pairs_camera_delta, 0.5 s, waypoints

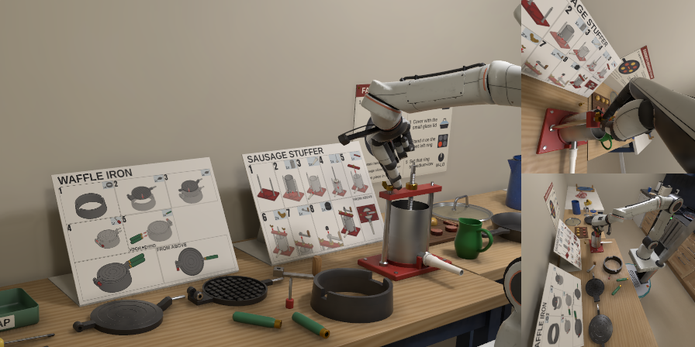R 335 18 1879, 37 85 37, -10 -37 93, 0, tips 22 56 176, 23 77 178, 9 64 89, -15 61 79, -31 59 72. Base. Camera 691, 4 -97 -24

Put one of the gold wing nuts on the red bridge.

position x=+0 y=+3 z=+1 rotation rx=+0.0 ry=-0.2 rz=+0.7 thumb thumb_x=+0 thumb_y=-1 thumb_z=+0 index index_x=+0 index_y=+2 index_z=+0 middle middle_x=+0 middle_y=+0 middle_z=+0 ring ring_x=+0 ring_y=+1 ring_z=+0 little little_x=+1 little_y=+0 little_z=+1 | base forward=+0 left=+0 turn_left=+0.0
